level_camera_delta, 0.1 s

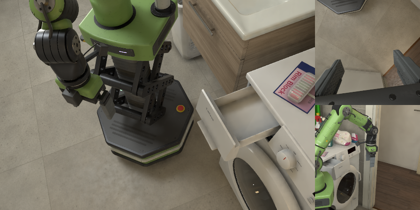R -223 585 366, 0 100 0, 91 0 -41, 94. Camera 1578, -8 85 52, 100 10 0

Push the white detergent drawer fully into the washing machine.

R500500500
